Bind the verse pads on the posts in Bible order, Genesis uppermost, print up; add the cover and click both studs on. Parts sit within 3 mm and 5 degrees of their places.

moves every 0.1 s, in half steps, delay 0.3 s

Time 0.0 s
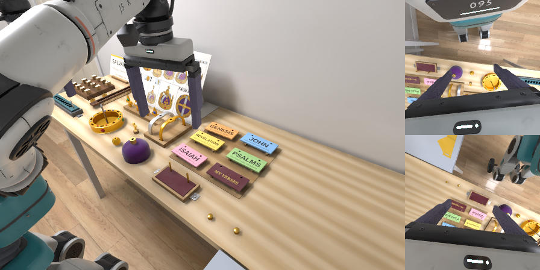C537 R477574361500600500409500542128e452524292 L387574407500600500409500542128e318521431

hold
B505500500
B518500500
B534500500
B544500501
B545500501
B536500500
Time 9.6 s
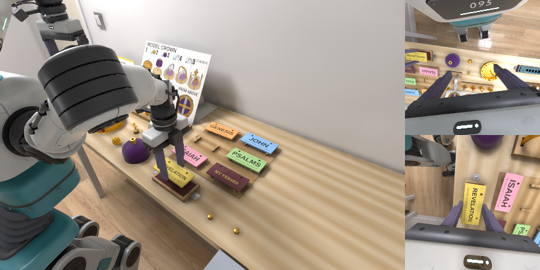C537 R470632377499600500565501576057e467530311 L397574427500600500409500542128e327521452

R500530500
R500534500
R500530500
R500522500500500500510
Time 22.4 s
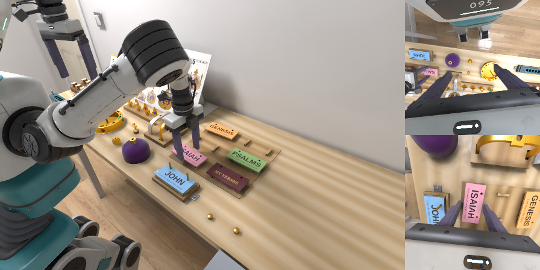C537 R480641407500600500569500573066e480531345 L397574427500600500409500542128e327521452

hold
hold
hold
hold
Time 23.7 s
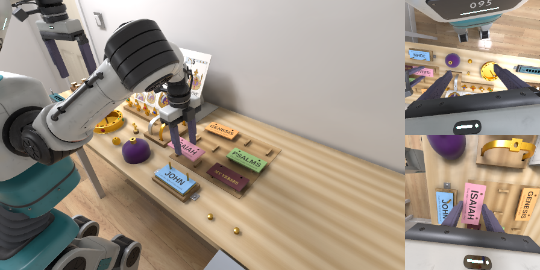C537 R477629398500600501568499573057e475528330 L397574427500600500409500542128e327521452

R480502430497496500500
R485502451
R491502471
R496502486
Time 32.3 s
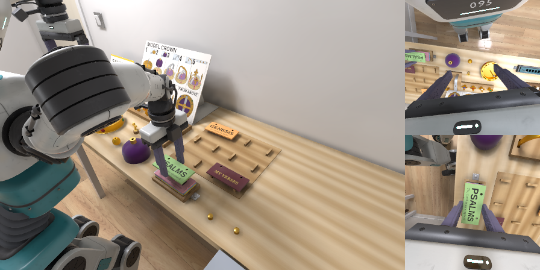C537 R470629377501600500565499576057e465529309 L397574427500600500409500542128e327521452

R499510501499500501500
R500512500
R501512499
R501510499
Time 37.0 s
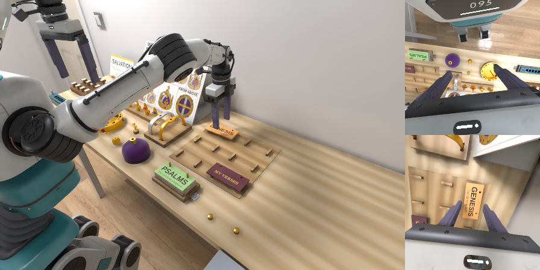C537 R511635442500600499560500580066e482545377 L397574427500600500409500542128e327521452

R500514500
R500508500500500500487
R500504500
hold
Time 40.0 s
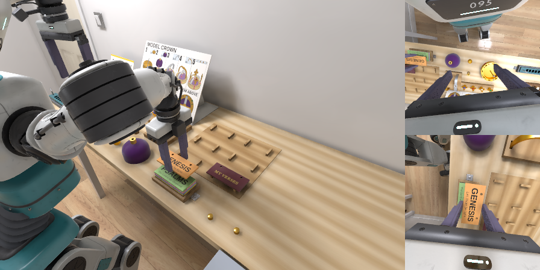C537 R471628380501600501565499576057e468533309 L397574427500600500409500542128e327521452

hold
hold
R500506500
R500510500
R501512499
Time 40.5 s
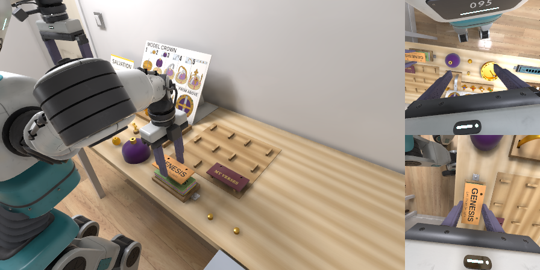C537 R470628377500600500565500576057e466532308 L397574427500600500409500542128e327521452

R503512500
R500510500
R500508500
hold
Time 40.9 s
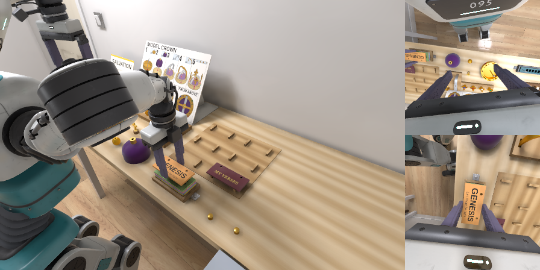C537 R470631377500600500565500576057e467533309 L397574427500600500409500542128e327521452

R500502500
hold
hold
R500506500
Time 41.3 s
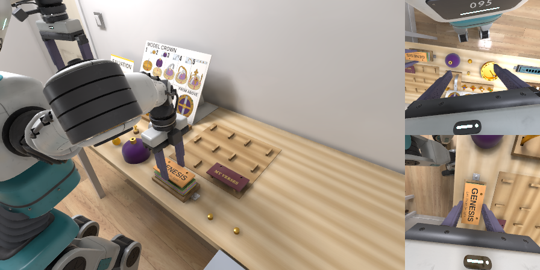C537 R470632377500600500565500576057e468533309 L397574427500600500409500542128e327521452

R500512500
R500514500
R500512500501500501510
R500508500501500501509
hold
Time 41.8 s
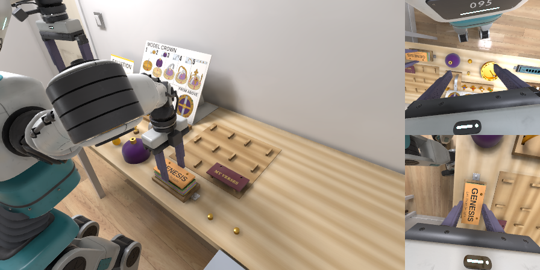C537 R470634377500600500565500576057e469534310 L397574427500600500409500542128e327521452

hold
hold
hold
hold
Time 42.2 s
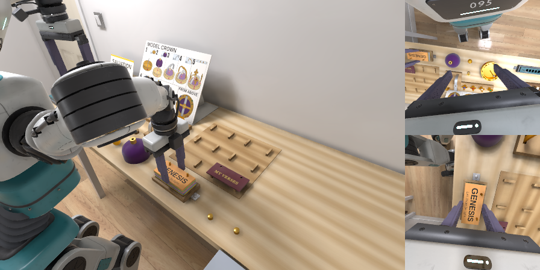C537 R470635377499600501565500576066e469534310 L397574427500600500409500542128e327521452

hold
R501488501
R507476501
R528470501
R554472503499500499500
R580486505
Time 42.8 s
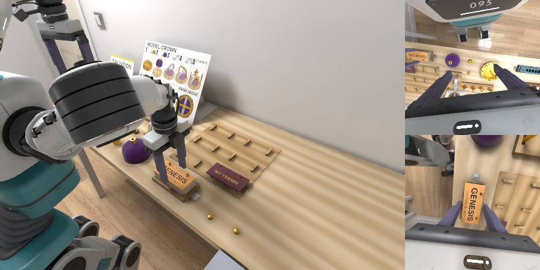C537 R471633377500600501565500576066e468533309 L397574427500600500409500542128e327521452

R595502505
R601508505499500501500
R599510504497500500500
R591508504
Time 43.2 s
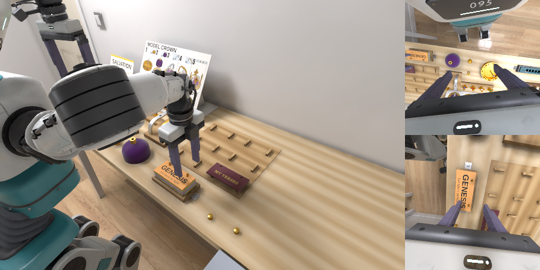C537 R487629378500600500565500576066e470536310 L397574427500600500409500542128e327521452

R581508503
R560506503499498499500
R536504503
R517500502
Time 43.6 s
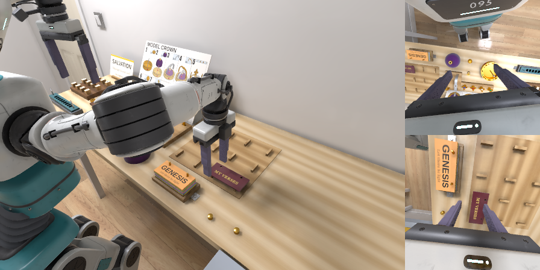C537 R507631379499600499565501576066e478543314 L397574427500600500409500542128e327521452

hold
hold
hold
hold
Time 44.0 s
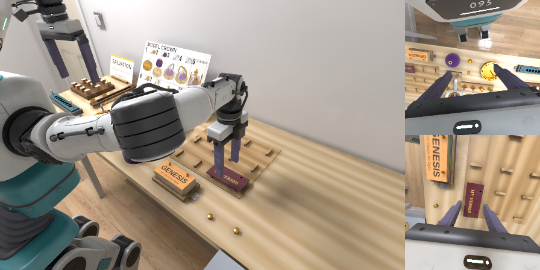C537 R512632379499600498565502576066e480546316 L397574427500600500409500542128e327521452

R500510500501502499500
R500522500
R500532500501500499500
R500536500503500500500
R500532500
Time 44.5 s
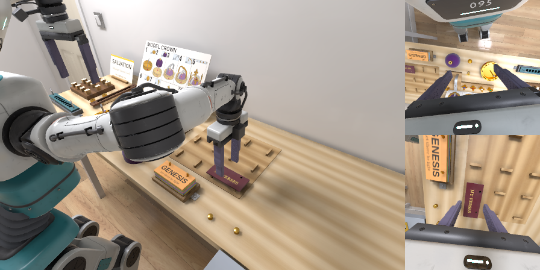C537 R512633379500600499565501576066e480546315 L397574427500600500409500542128e327521452

R500524500
R500516500
R500508500499500499487
R500504500
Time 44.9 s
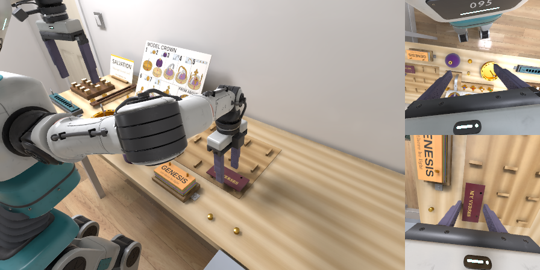C537 R512640379500600500565500576066e481548316 L397574427500600500409500542128e327521452

hold
hold
hold
hold
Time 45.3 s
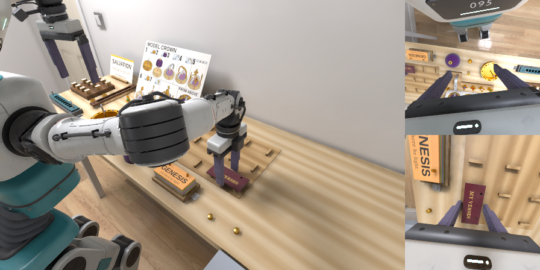C537 R512642380500600500565500576059e481549316 L397574427500600500409500542128e327521452

hold
R500490500
R499478499
R494456500
R484440499
R457446499
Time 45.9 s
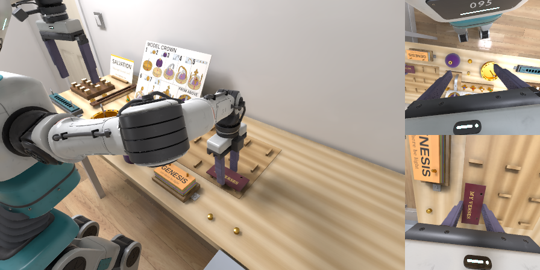C537 R512640379500600500565500576057e481548316 L397574427500600500409500542128e327521452

R429462498
R413482494
R408496495
R406502496e473470489
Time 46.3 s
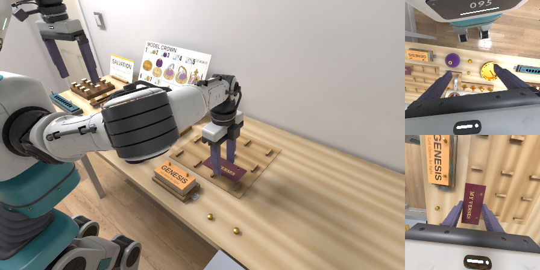C537 R505630379501600500565500576057e475541312 L397574427500600500409500542128e327521452

R409502496
R416502494
R428502496
R449502500
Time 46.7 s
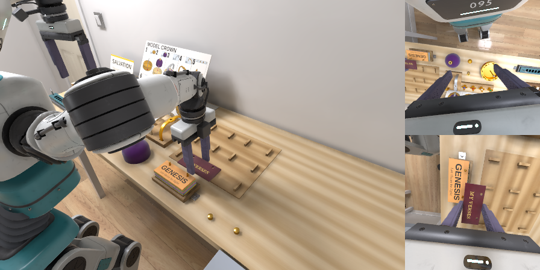C537 R485628378501600499565500576057e469534309 L397574427500600500409500542128e327521452

R470500500
R487500499
hold
hold
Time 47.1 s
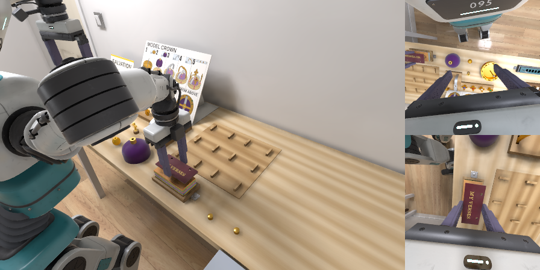C537 R470629378501600500565500576057e467532309 L397574427500600500409500542128e327521452

R500500500
hold
R500504500
R500510500
R500512500
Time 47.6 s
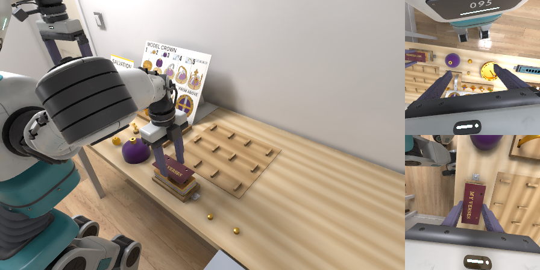C537 R470629377500600500565500576057e467532309 L397574427500600500409500542128e327521452

R500512500
R500510500
R500508500
R499506501
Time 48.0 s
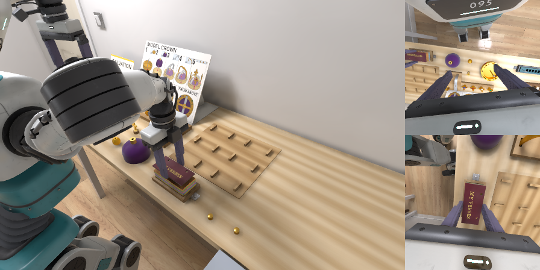C537 R470631377500600500565500576057e468533309 L397574427500600500409500542128e327521452

hold
R500500500
hold
R500500500
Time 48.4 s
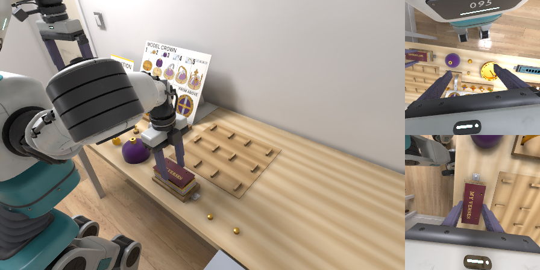C537 R470632377500600500565500576057e468533310 L397574427500600500409500542128e327521452

R500506500
R500512500500500500510
R500508500500500500509
hold
hold
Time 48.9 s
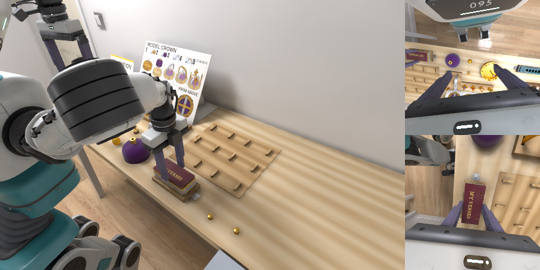C537 R470634377500600500565500576057e469533310 L397574427500600500409500542128e327521452

R500500500
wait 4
R501488499
R505478494500500500464
R523476475
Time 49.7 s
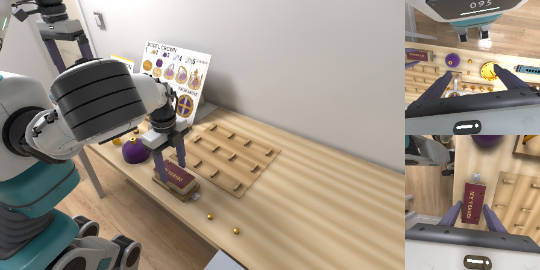C537 R470634377500600500565500576066e469533310 L397574427500600500409500542128e327521452

R540482453
R554492438
R563502428
R564508423
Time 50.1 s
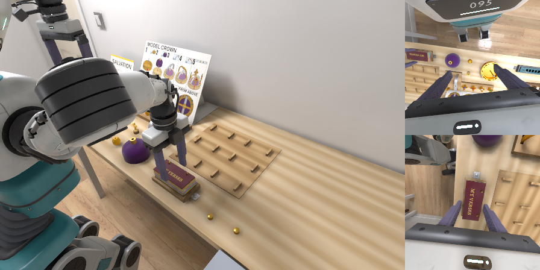C537 R475629372500600500565500576045e462531304 L397574427500600500409500542128e327521452

R564510423
R560508431
R554506441
R539506457
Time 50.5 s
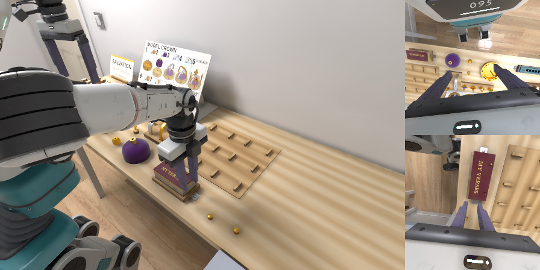C537 R488631356500600500565500576030e454532297 L397574427500600500409500542128e327521452

R524504473
R511500488
hold
hold
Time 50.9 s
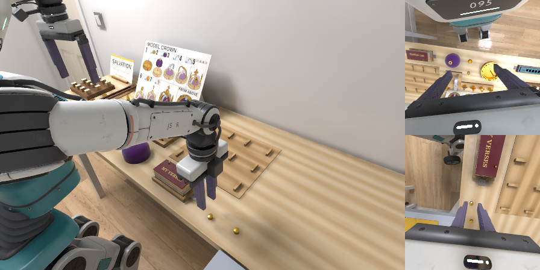C537 R497632346500600500565500576030e452533295 L397574427500600500409500542128e327521452

R500500500500500500500
hold
hold
R500508500
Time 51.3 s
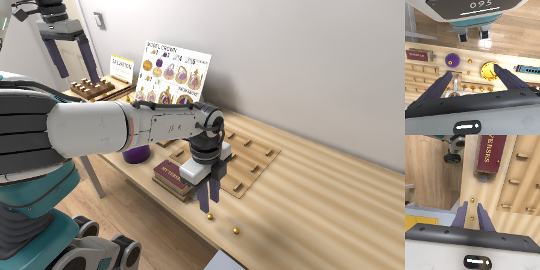C537 R498632345500600500565500576030e452533294 L397574427500600500409500542128e327521452

R500518500
R497532500
R497542500
R500540500
R500532500
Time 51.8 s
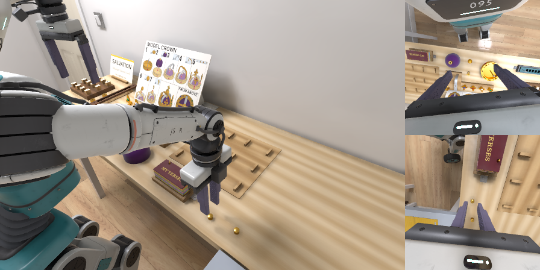C537 R497637345500600500565500576030e454534295 L397574427500600500409500542128e327521452

R500526500
R499520501
R500512500
R500508500500500500479
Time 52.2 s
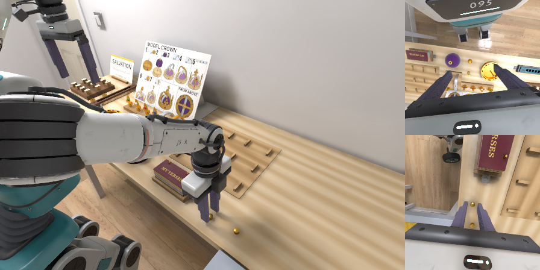C537 R497643345500600500565500576030e457535296 L397574427500600500409500542128e327521452

hold
R500502500
hold
hold
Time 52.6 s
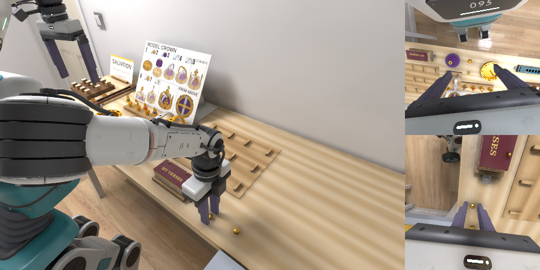C537 R497646345500600500565500576015e458536297 L397574427500600500409500542128e327521452

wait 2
R500490500
R500474500
R499450501
R493434507
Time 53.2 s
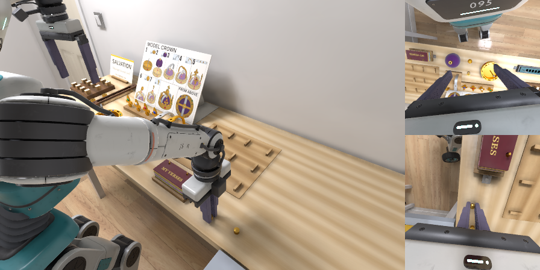C537 R497644345500600500565500576014e458536297 L397574427500600500409500542128e327521452

R479434529
R461444551
R450470568
R444492574
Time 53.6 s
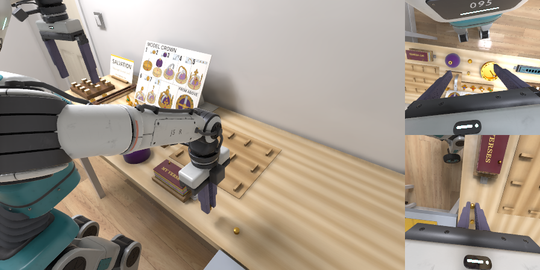C537 R495632348501600500565500576014e453532295 L397574427500600500409500542128e327521452

R442502579
R440504581
R442504579
R443502578
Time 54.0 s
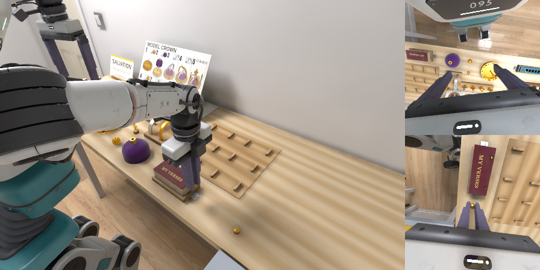C537 R483628364501600499565500576014e457530301 L397574427500600500409500542128e327521452

R445502572
R452502565
R465502547e537518536
R479502529
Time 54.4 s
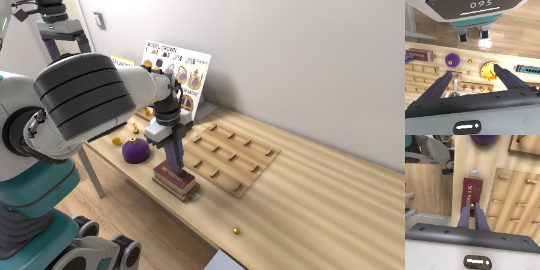C537 R469628382501600499565500576014e469532312 L397574427500600500409500542128e327521452

hold
R499500504
hold
hold
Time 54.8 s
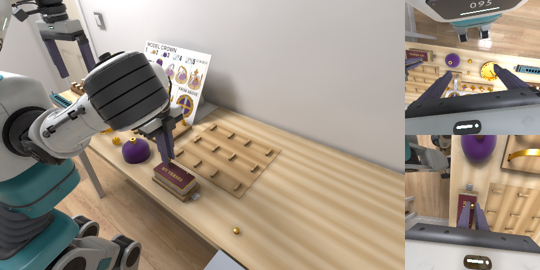C537 R465629388500600500565500576014e475534318 L397574427500600500409500542128e327521452

R500504500
R501510501
R501512499
R501512499
R500510500
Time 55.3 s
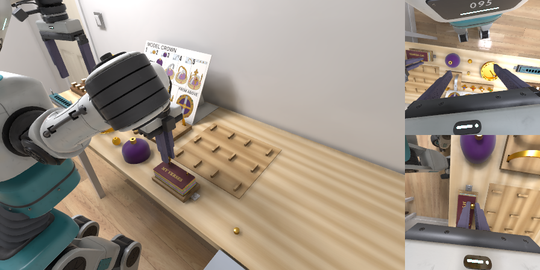C537 R465629388500600500565500576014e475535319 L397574427500600500409500542128e327521452

R499510501
R500506500
R500502500
hold
